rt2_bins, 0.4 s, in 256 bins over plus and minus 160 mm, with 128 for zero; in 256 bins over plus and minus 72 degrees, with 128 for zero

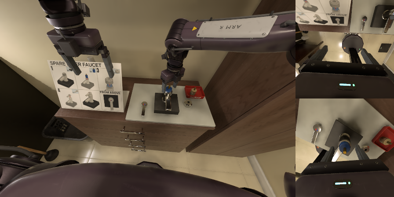R 536 -60 165, 0 0 -100, 62 -79 0, 68. L 383 226 356, 0 0 -100, 0 -100 0, 110. Base. Camera 131 11 559, 62 8 -78, 13 -99 0

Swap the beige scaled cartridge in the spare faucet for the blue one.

0 129 116 168 128 128 128 98 128 128 128 128 128 128 0 128 128 128
